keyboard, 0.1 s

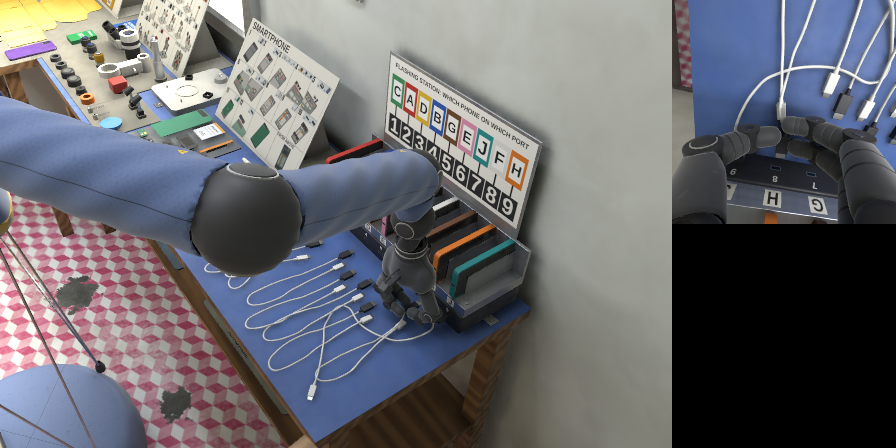R 156 977 849, 5 100 6, -70 0 71, 3, tips 0 -15 159, 15 6 159, -15 15 161. Base. Camera 1001, 1 66 75, 100 -1 0

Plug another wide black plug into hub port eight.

> x3
